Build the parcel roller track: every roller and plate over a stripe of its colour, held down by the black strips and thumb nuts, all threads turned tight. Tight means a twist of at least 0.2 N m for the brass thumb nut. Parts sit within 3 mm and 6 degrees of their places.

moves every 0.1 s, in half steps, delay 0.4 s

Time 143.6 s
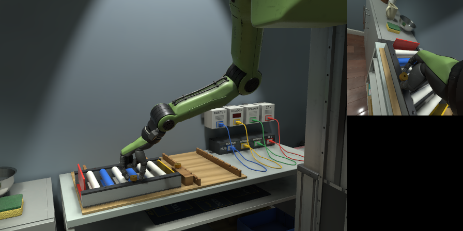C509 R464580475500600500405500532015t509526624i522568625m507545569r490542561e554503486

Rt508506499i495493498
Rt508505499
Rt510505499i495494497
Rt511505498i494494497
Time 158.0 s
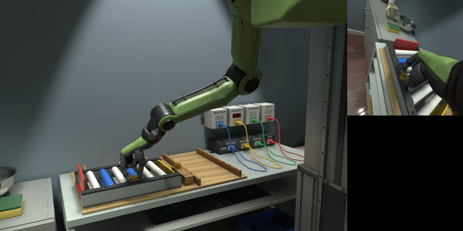C509 R464580475500600500405500532004t504534624i526560626m507545569r490542561e554503486

Rt507510497
Rt503498500i498503500
Rt502495500i499505500
Rt500495500i500505500
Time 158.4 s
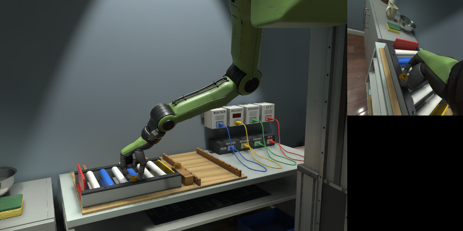C509 R464580475500600500405500532009t513530624i517564625m507545569r490542561e554503485

Rt493498500i506502500
Rt486502500i512498500
Rt484507500i515493500
Rt489508500i511492500
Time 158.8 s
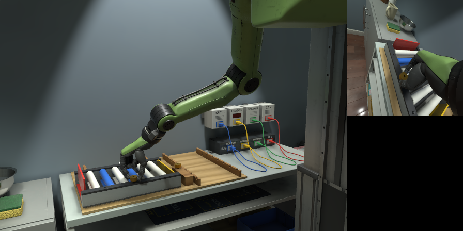C509 R464580475500600500405500532014t516527624i515568625m507545569r490542561e554503485

Rt498509499i503492499
Rt505510499i496490498
Rt508510499i494490498
Rt508506500i495493499
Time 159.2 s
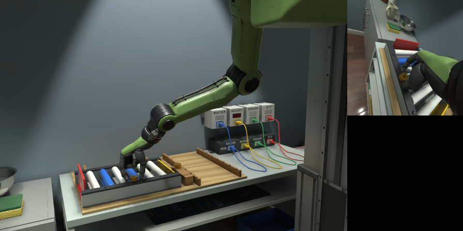C509 R464580475500600500405500532011t501529624i529565625m507545569r490542561e554503485

Rt508505499i495494498
Rt509505499i495495497
Rt510505498i494495497
Rt511506498i494494497
